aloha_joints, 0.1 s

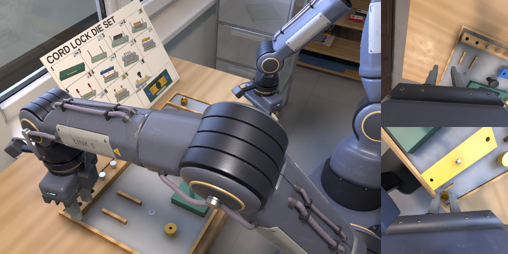R joints 2 18 -2 126 -32 39 -38, 349 -242 31, 0 0 -100, 87 -50 0, 21. L joints 4 30 2 76 -22 75 18, 530 293 161, 0 0 -100, 24 -97 0, 32. Torso joints 425. Base. Camera 147 561 740, 35 -65 -67, -88 -47 0
[0.067, 0.521, 0.037, 1.324, -0.384, 1.304, 0.312, 0.29, 0.027, 0.315, -0.038, 2.197, -0.551, 0.685, -0.668, 0.19, 0.425, 0.000, 0.000, 0.000]

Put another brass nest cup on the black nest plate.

[0.067, 0.520, 0.037, 1.325, -0.384, 1.304, 0.312, 0.29, 0.020, 0.279, -0.024, 2.187, -0.527, 0.733, -0.683, 0.00, 0.425, 0.000, 0.000, 0.000]
